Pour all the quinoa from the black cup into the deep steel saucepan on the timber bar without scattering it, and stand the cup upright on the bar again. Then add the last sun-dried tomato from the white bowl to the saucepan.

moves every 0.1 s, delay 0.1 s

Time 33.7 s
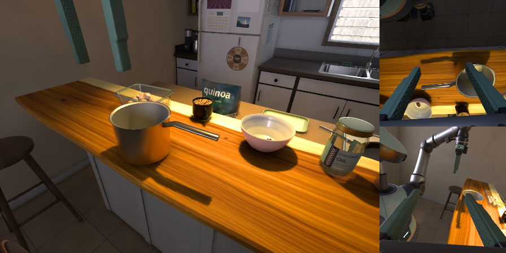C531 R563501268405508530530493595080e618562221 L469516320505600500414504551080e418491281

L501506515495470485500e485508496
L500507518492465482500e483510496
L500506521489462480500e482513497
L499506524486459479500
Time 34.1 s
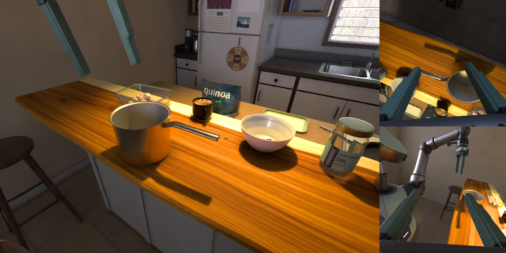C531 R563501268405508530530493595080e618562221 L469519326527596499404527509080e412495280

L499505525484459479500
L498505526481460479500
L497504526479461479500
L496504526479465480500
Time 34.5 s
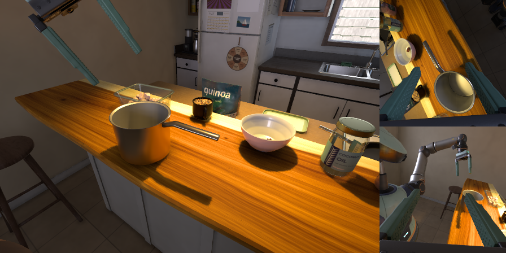C531 R563501268405508530530493595080e618561221 L469521337557582502431549446080e404502280

L495504524479469482500e486515500
L495504521481474484500e488514502
L496504517484480487500e491511501
L497503512488486491500e494508500
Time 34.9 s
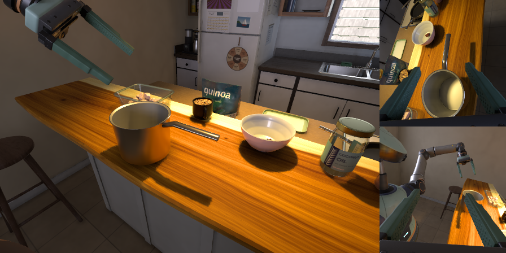C531 R563501268405508530530493595080e618562221 L467523347575566510478539410080e399508279

L498502507493492495500
L499501503
hold
hold
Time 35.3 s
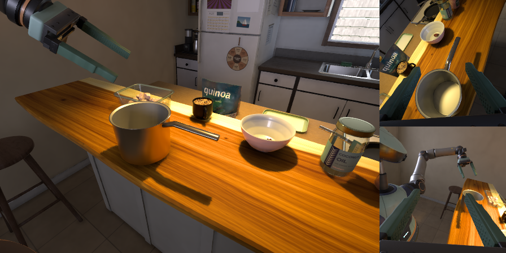C531 R563501268405508530530493595080e618562221 L466524351579560513494528404080e397510280

L500500500500500500500
L499501500500499500500
L496503502499498500500
L492506505498497500500e496507503
L489511508497496500500e493513506
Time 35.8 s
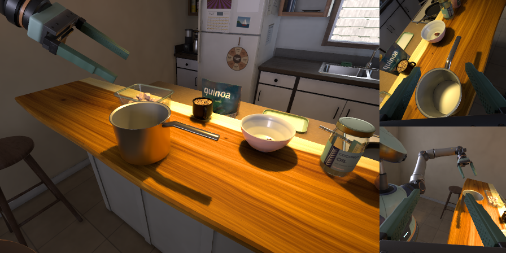C531 R563501268405508530530493595080e618562221 L465524352579560514496527404080e397510279

L486516510495495500500e491516506
L483520513494493500500e490519508
L481525515493491501500e490523510
L482530517492491501500e491526512
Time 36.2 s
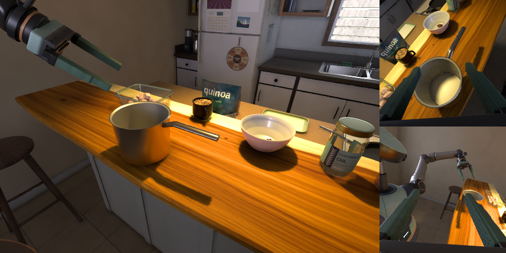C531 R563501268405508530530493595080e618562221 L458532357578561516505520402080e393517282

L484535520490490501500e492529515
L486540522489489502500e493533518
L491543522489489503500e496534521
L497545524489489504500e501534525
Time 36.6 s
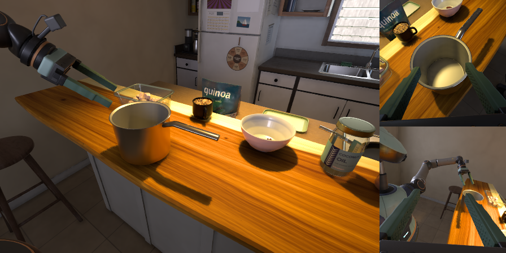C531 R563501268405508530530493595080e618561221 L452548366574565518520505402080e389530289

L504547526489489506500e506534528
L511547527490489507500e511532532
L518544527491489508500e515530534
L526539529492489509500
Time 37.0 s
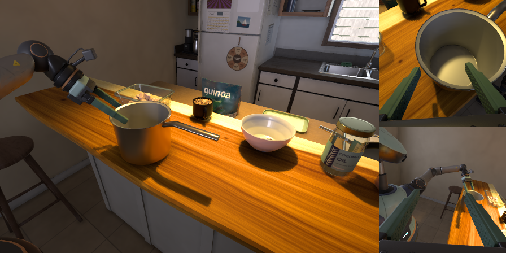C531 R563501268405508530530493595080e619561221 L454568377565574519536492407080e392545301

L532532530495488511500e529523538
Re501500499 L538524529496486511500e534516537
L545513526497484509500e538508536
L554505522497481507500e542501534
